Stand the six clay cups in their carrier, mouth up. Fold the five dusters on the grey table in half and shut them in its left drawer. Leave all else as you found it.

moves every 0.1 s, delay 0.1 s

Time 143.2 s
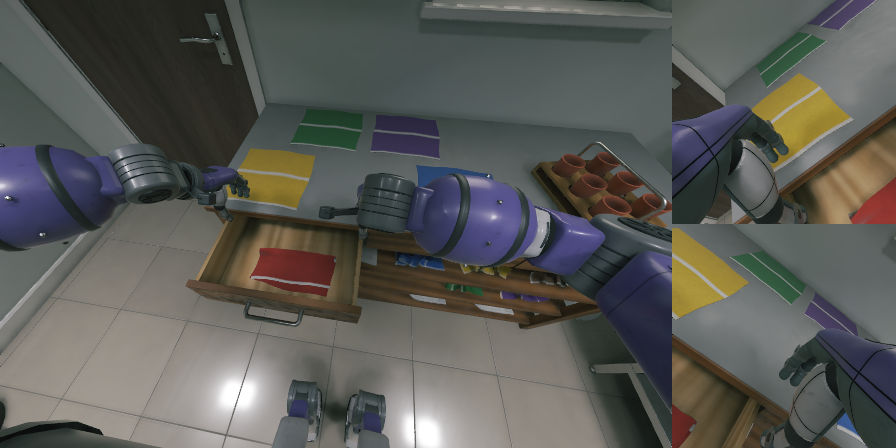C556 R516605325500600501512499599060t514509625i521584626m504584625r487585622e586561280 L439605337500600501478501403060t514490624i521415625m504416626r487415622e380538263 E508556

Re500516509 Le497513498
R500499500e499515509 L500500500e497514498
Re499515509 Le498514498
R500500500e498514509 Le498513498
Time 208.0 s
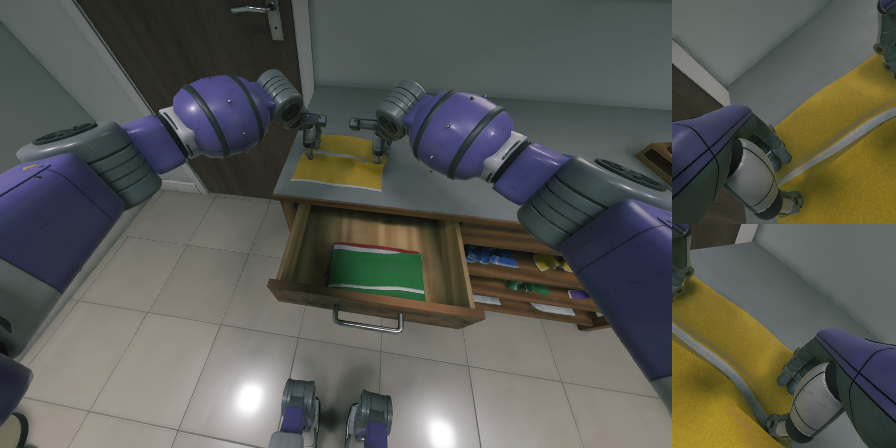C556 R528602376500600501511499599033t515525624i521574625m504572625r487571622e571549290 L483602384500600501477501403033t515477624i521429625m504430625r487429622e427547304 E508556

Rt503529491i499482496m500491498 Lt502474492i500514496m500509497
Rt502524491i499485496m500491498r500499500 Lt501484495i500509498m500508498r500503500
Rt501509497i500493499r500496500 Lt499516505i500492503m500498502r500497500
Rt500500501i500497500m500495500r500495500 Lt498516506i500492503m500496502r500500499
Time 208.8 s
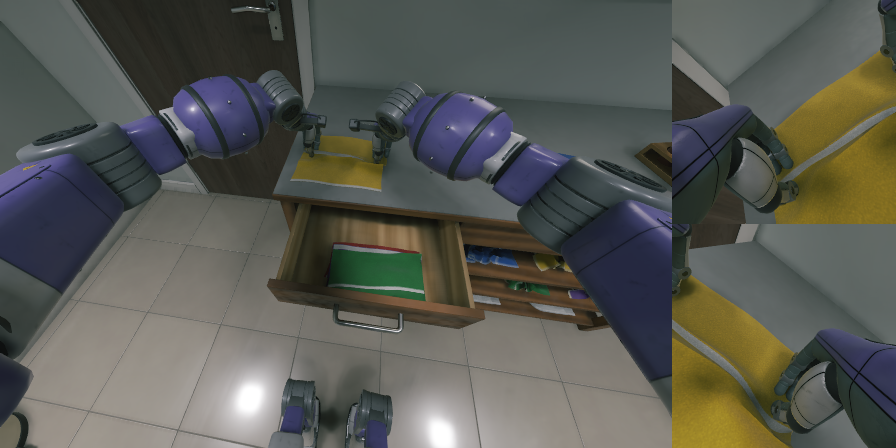C556 R528602376500600501511499599011t516536623i521562625m504563624r488565622e571549290 L483602384500600501477501403013t516464623i521437624m504435625r487438622e427548304 E508556

Rt499498502m500499501r500497500 Lt502481491i499512496m500509497r500502500
Rt499501501i500497500m500496500r500495500 Lt502483492i499512496r500502500
Ri500496500m500496500r500495500 Lt502483491i500513495m501507498r500502500
Rt500503500i500495500m500495500r500494500 Lt502482491i500514495m501507498r500502500
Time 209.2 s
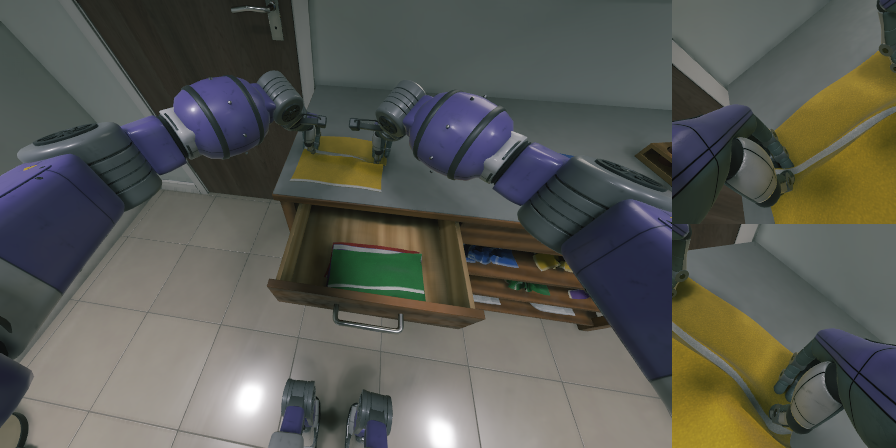C556 R528602376500600501511499599012t515535624i521562625m504561625r487561622e571549290 L483602384500600501477501403000t516455620i520441624m504439623r487440622e427548304 E508556

Rt500504500i500496500m500495500r500494500 Lt502482491r500502500
Ri500495500m500495500r500494500 Lt502482491i499515495m500507498r500502500
Rt500505500i500495500m500494500r500494500 Lt502481491r500502500
Rt500501499i500495500m500494499r500494500 Li499516494m500508497
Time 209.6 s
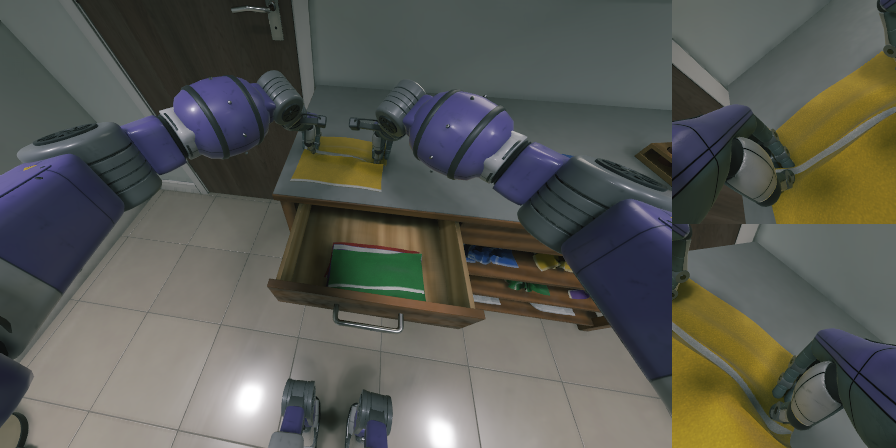C556 R528601376500600501511499599005t515536625i521556625m504557626r487553622e571549291 L483602384500600501477501403000t517454620i521441624m504440624r487443622e427548304 E508556

Ri500495500m500499499 Lt502480490r500502500
Rt500498500i500495499 Lm500508497
Rt500501500i500498499m500498499 Li498517493
Rt501512496i499493497m501495498
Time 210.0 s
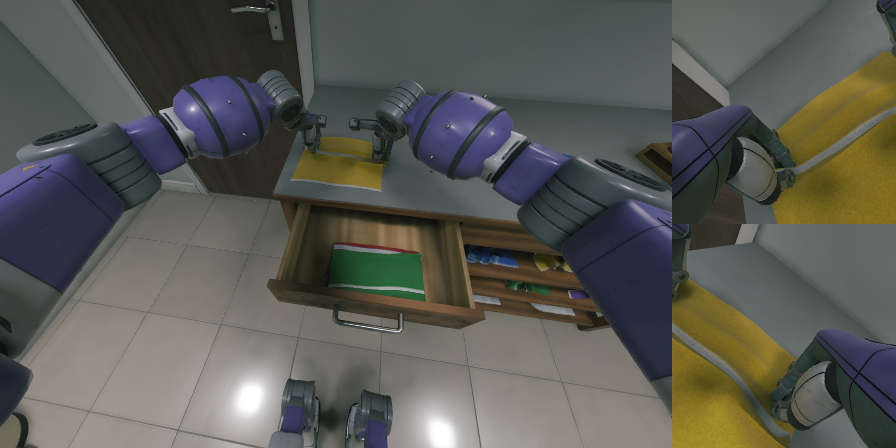C556 R528602376500600501511499599000t515538624i521551626m504555625r487548622e571549290 L483602384501600501477501403000t517454621i522441625m504441624r487445622e427548304 E508556

Rt503523490i498487494m501491497 Lt502480490
Rt504530485i498483491m501490495 Lm501508497
Rm500493497
Rt506526487 Lr500501500
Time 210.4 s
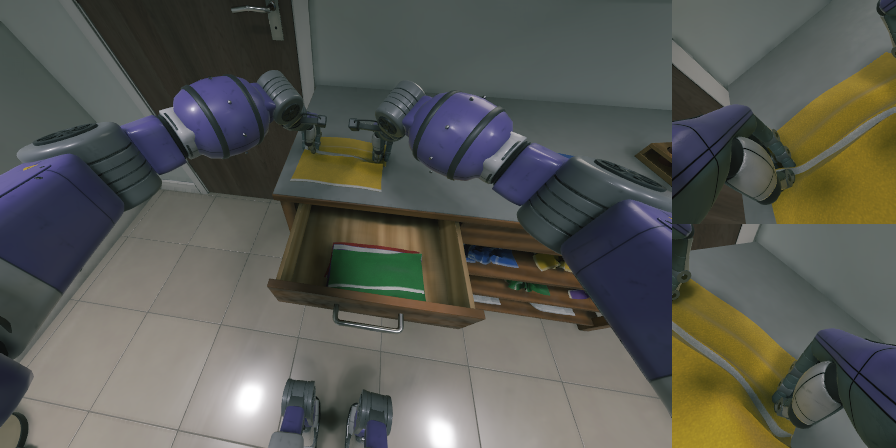C556 R528602376500600501511499599000t513543622i519550625m504550624r487547622e571549290 L483602384501600501477501403000t517454621i522441625m504441624r487445622e427548304 E508556

Ri498483492
Lt502480489
Rm501493497
Rt506525487
hold
Ri497483492m501492496
R499502501
R499501502
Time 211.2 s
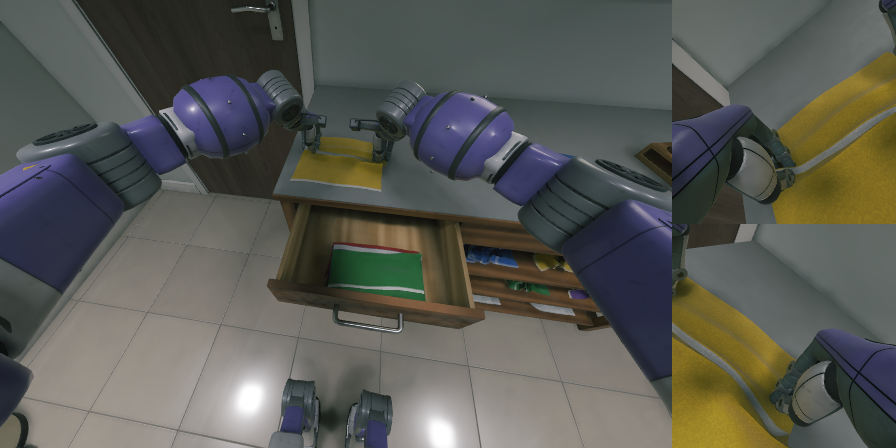C556 R528602376500600501512499599000t513546622i522549625m504550624r487547622e571549290 L483602384500600501477501403000t517454621i523441625m504441624r487446622e427548304 E508556

R499501504t506525487
R500501506
R500501508
R501501509
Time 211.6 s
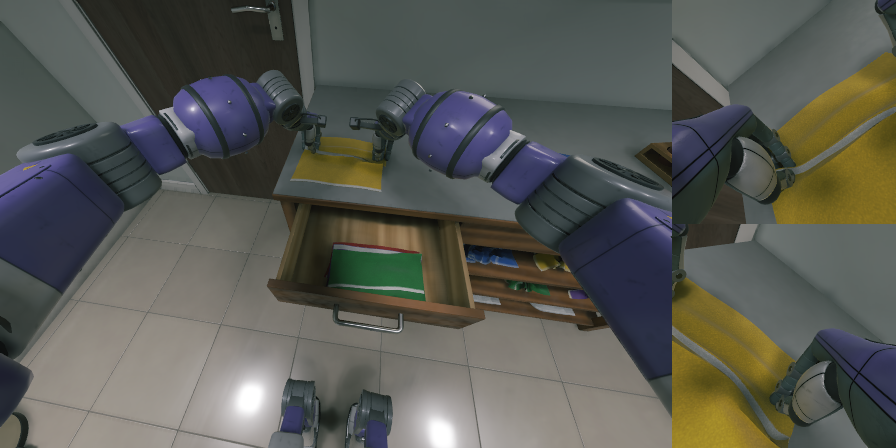C556 R528602377500600501511499599000t513545622i521548625m504550624r487547622e570549291 L483602384500600501477501403000t517454621i523441625m504441624r487446622e427548304 E508556

R501501509
R501501508
R501501508
R501501509
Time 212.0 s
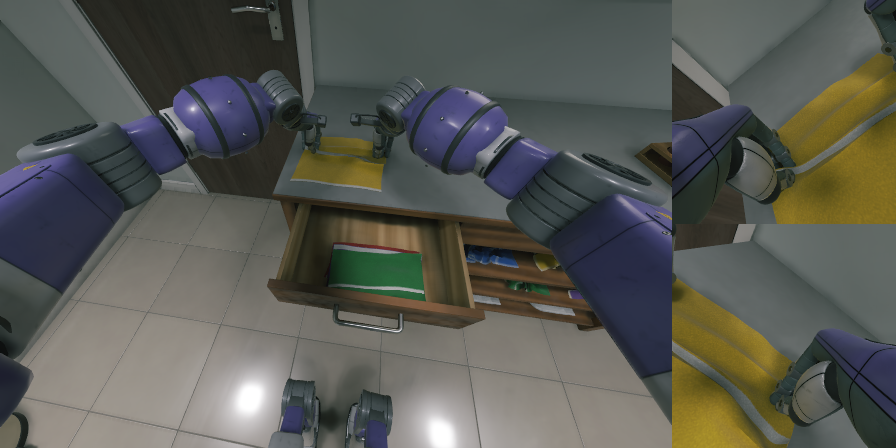C556 R529602380500600501511499599000t513545622i521548625m504549624r487547622e567548292 L483602384500600501477501403000t517454621i523441625m504441624r487446622e427548304 E508556

R501501509
R501501508
R501501508
R501500508
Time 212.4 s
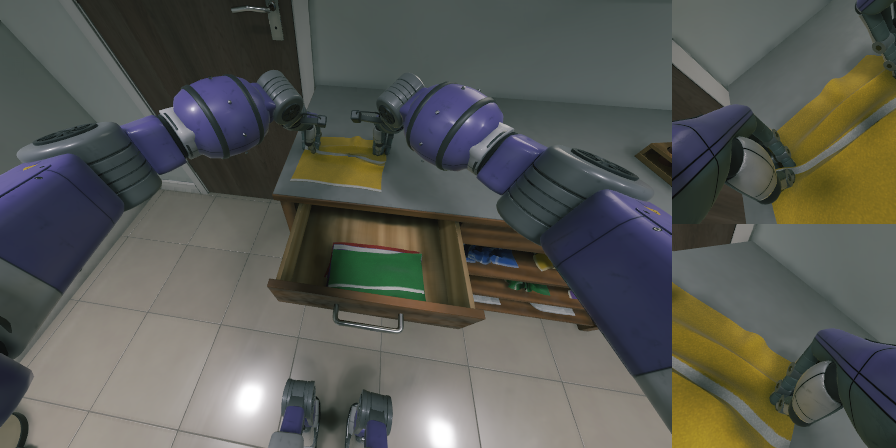C556 R529602383500600501511499599000t513545622i521548625m504549624r487547622e564548293 L483602384500600501477501403000t517454621i523441625m504441624r487446622e427548304 E508556

R501497506
R500494503
R500491501i497483491 Lm500508497
R500491501
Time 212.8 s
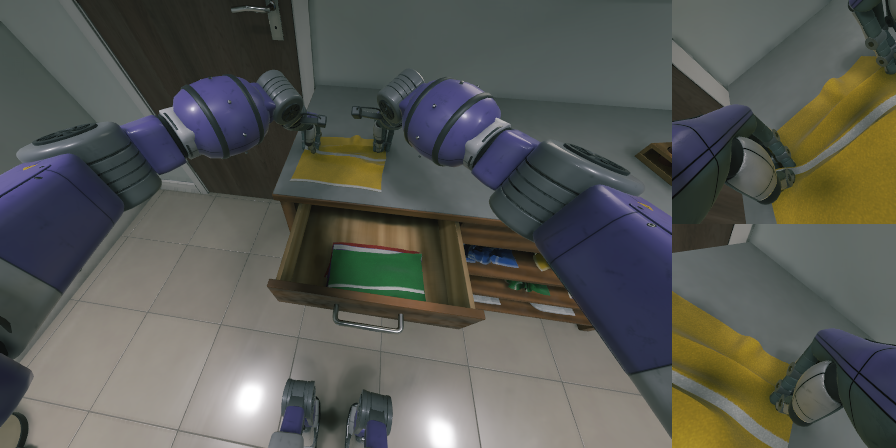C556 R529601385500600501511499599000t513545622i522548625m504550624r487547622e562547294 L483602384500600501477501403000t517454621i523441625m504442624r487446622e427548304 E508556

R500494501t506525487
hold
R500500500i497483492
Rt505522489i497486493m501493496r500503500
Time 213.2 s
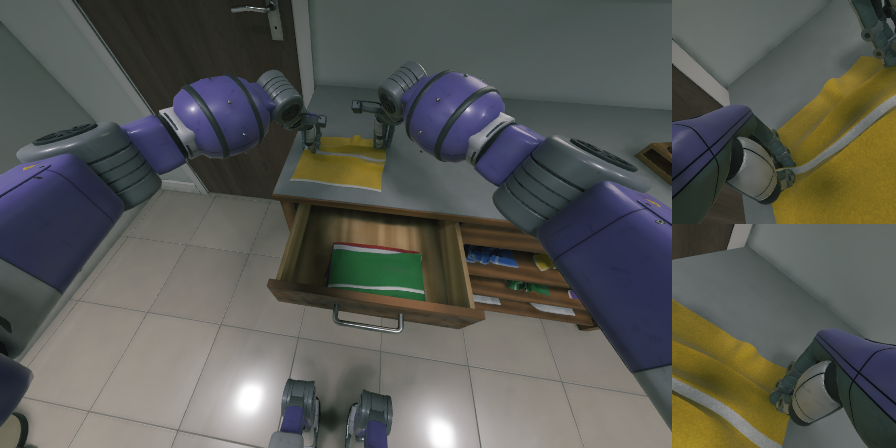C556 R529598385500600501511499599000t513546622i522548625m504550624r487547622e562546294 L483602384500600501477501403000t517454621i523441625m504442624r487446622e427548304 E508556

R500500499t504517492i498489495m500495498r500504500
R498499496t503510495i500495498m500499499r500506500 L499501499
R497498493501499500500t502500499i500501500m500502500 L499499499
R496498491t501487502i500511501m500511502r500510500 L500498499
